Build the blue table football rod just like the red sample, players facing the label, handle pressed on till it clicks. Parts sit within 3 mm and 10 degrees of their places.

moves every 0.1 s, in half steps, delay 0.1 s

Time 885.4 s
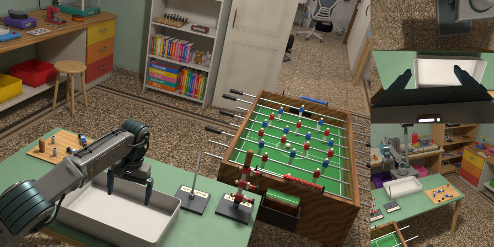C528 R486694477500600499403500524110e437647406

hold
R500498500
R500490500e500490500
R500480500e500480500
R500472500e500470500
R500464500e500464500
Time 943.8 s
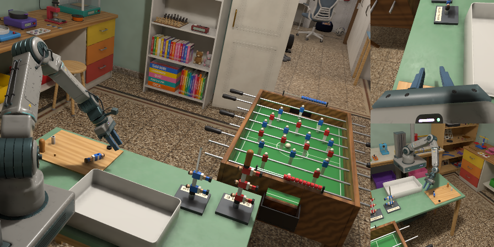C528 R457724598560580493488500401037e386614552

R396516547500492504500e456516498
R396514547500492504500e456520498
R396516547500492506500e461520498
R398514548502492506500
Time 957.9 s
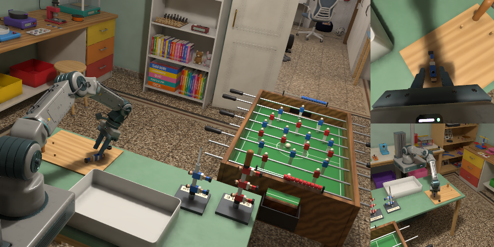C528 R436745609462587468435499576037e418648565

R500534500500500500500
R500514500
hold
R500500500
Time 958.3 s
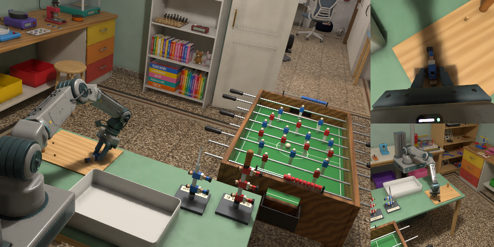C528 R436751609462587468435499576037e419651565

hold
R500500500500500500463
hold
hold
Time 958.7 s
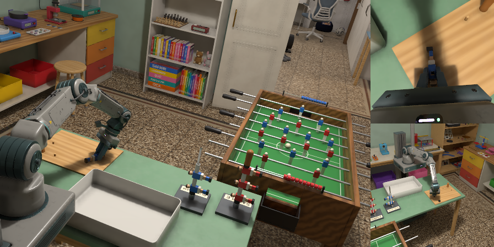C528 R436751609462587468435499576017e419651565

hold
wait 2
R502480499
R506456498498496501500e490474495
R516428492499488498500
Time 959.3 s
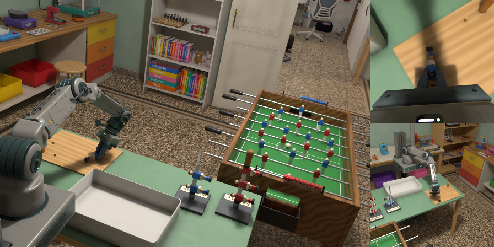C528 R437747609462587468434499575018e418649565

R530412484499478498500
R545412478500470500500
R554424473498464501500
R556434472498462501500
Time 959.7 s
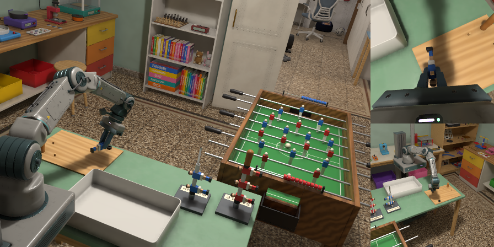C528 R445730605470587461421500561018e419638563

R556434474498460501500
R558436473499460498500
R559436475499460498500
R556436474500460500500
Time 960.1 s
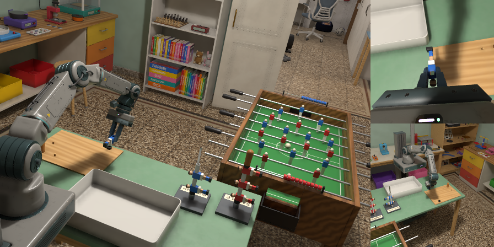C528 R457716599482587454407500536018e420631560

R556436474500460500500e499466487
R559438475499462498500
R559440475499462498500
R561446474499460498500
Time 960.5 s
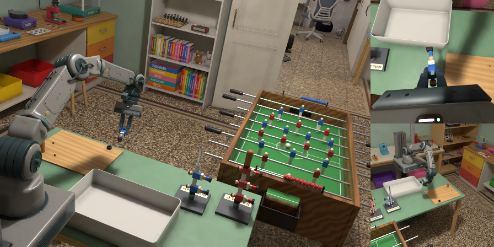C528 R469703594496587451400500509018e421623557

R563448474500460500500
R565452473497462499500
R567456474499462498500
R566462472499460498500
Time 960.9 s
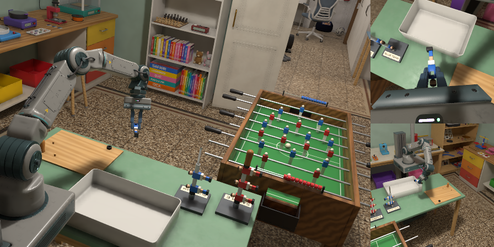C528 R482694589510587451402500481018e423616553

R568462472500460500500
R570466471500462500500
R573470472499462498500e509474479
R571474473499460498500e507474480
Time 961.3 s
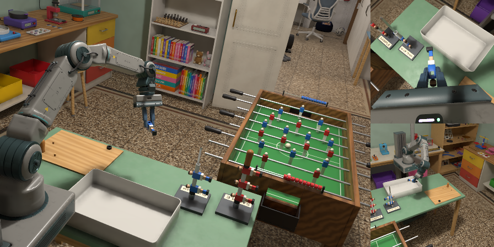C528 R497687583523587456411500454018e425610548

R571476473499460498500
R575478471500462500500
R577482471500462500500
R577484472501462497500
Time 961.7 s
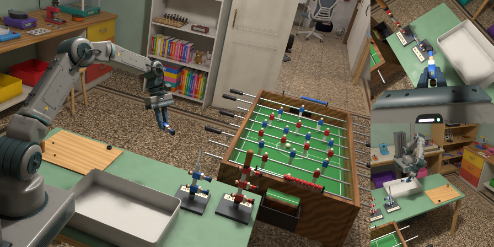C528 R512682577534587463427499431018e429604542

R577486471501460497500
R577490471500460500500
R578492470500462500500
R577494472502464499500
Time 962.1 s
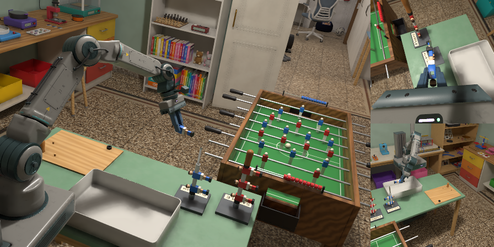C528 R528680571543587474449499414018e436600536

R571496473501466497500
R552498478499474498500
R530500488500484500500
R514498497500492500500
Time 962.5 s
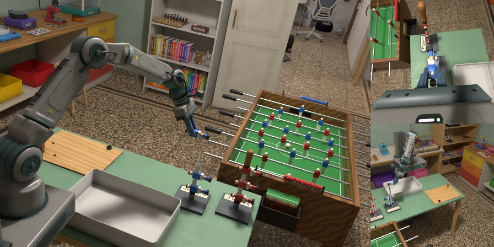C528 R539680566547587483467500406018e442599531

hold
hold
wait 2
R511500485
R525502471503500501500
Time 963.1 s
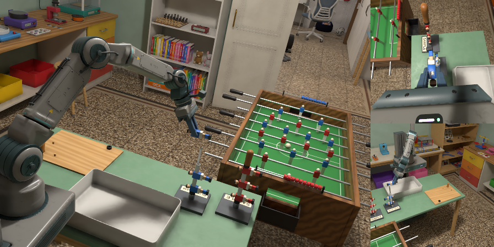C528 R540680566548586484468500405018e443598530

R535506458
R537508458501500502500
R523516472501500502500e516508496
R510524488
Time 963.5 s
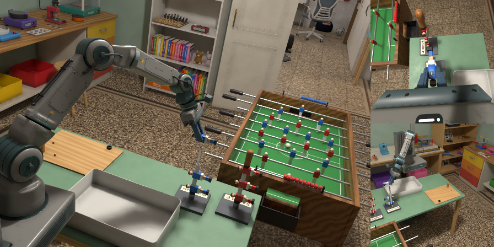C528 R547681558546587484468500405018e448599527

R503524497
R499520498
R500518500
R500520500
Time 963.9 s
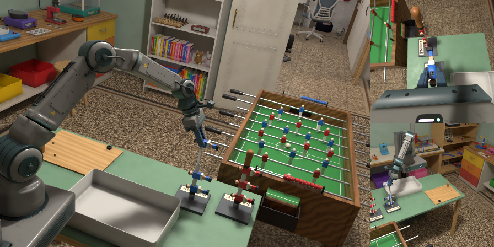C528 R547686557546587485468501405018e448601528

R500534500
R500552500
R500570500
R500578500
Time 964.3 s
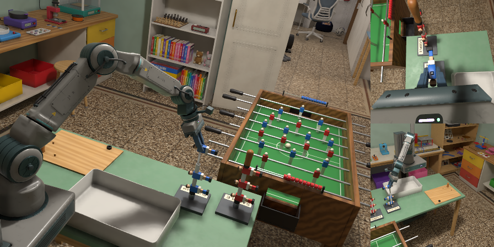C528 R547694557546587485468501405018e450604531

R500562500
R500536500
R497514499
hold
